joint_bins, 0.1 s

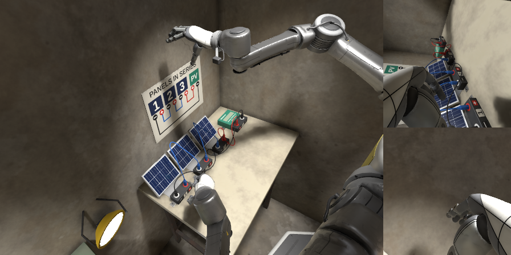R joints 113 29 -87 82 27 -54 89, 787 163 594, 73 17 -66, 61 28 74, 104, tips 9 -10 133, 25 112 135, 7 113 135, -11 113 131. L joints 11 99 -46 133 7 -18 20, 516 377 169, 60 24 -76, -36 93 0, 31, tips 14 -18 123, 16 -84 124, 7 -47 80, -11 -43 71. Torso joints 738. Base. Camera 124 628 915, 61 -43 -66, -64 -76 -10

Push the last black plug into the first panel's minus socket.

done
